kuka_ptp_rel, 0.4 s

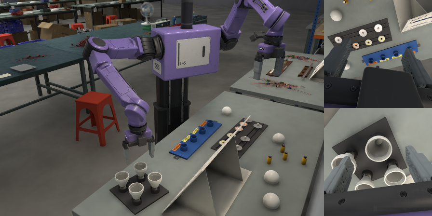R joints 123 67 29 97 -61 -70 39, 473 -434 122, 0 0 -100, -1 100 0, 92. L joints 147 -7 19 71 22 -91 48, 559 88 417, 0 0 -100, 0 -100 0, 94. Torso joints 835. Base. Camera 1333 -717 770, -82 37 -43, 41 91 -1

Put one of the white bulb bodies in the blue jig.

R: PTP_REL {A1 -6.22, A2 -3.04, A3 0.00, A4 -2.83, A5 -1.30, A6 7.07, A7 -2.39}
R: GRIP(73.0)
L: PTP_REL {A1 0.27, A2 0.00, A3 0.05, A4 0.32, A5 -0.03, A6 0.14, A7 0.00}
